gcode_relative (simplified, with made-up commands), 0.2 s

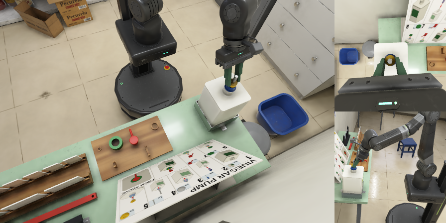R 590 108 1015, 42 3 -91, 5 -100 0, 29. Camera 829 -269 1546, -38 21 -90, 42 91 4

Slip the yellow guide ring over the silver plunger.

G91 G1 X-0.4 Y-0.4 Z-2.2 A0.0 B0.0 C0.0 S0.0
